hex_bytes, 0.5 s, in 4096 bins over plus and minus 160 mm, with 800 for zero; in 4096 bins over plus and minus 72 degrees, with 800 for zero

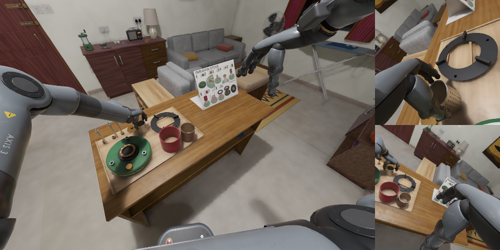R 195 174 336, 0 100 0, -36 0 93, 96, tips 17 -13 122, 29 106 123, 6 107 125, -18 107 121. L -294 569 547, 0 100 -1, -28 -1 -96, 68, tips 17 -4 124, 27 -90 125, 6 -88 124, -13 -40 66. Camera 660, 0 73 68, 100 0 0

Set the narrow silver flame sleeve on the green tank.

8008008008008008000008008008008008008008008008008008008007FE8078318008008006FE8017BD8007F88577FF80085E801800800800
